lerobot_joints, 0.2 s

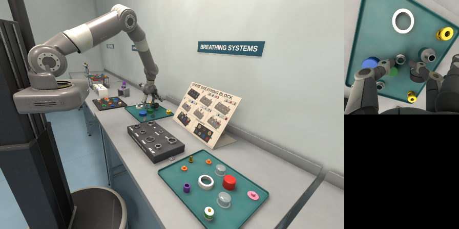R joints -23 55 22 89 -28 43 -3, 518 411 56, -6 13 -99, 76 64 4, 36, tips 0 -31 176, 30 125 157, 0 28 178, -30 125 157. Torso joints 849. Base. Camera 355 -786 487, 26 88 -39, 96 -27 4
{"j1.pos": -22.7, "j2.pos": 55.4, "j3.pos": 22.0, "j4.pos": 89.2, "j5.pos": -27.7, "j6.pos": 43.1, "j7.pos": -2.7, "grip.pos": 23, "thumb_x.pos": 0.0, "thumb_y.pos": -30.6, "thumb_z.pos": 176.1, "index_x.pos": 30.3, "index_y.pos": 124.8, "index_z.pos": 156.7, "middle_x.pos": 0.0, "middle_y.pos": 28.5, "middle_z.pos": 178.1, "ring_x.pos": -30.3, "ring_y.pos": 124.8, "ring_z.pos": 156.8, "t1.pos": 849.2, "forward.pos": 0.0, "left.pos": 0.0, "turn_left.pos": 0.0}

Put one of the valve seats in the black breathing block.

{"j1.pos": -22.8, "j2.pos": 56.0, "j3.pos": 21.8, "j4.pos": 89.2, "j5.pos": -27.7, "j6.pos": 42.3, "j7.pos": -2.5, "grip.pos": 24, "thumb_x.pos": 0.0, "thumb_y.pos": -30.5, "thumb_z.pos": 176.2, "index_x.pos": 30.3, "index_y.pos": 124.8, "index_z.pos": 156.8, "middle_x.pos": 0.0, "middle_y.pos": 28.6, "middle_z.pos": 178.4, "ring_x.pos": -30.3, "ring_y.pos": 124.8, "ring_z.pos": 156.8, "t1.pos": 849.2, "forward.pos": 0.0, "left.pos": 0.0, "turn_left.pos": 0.0}
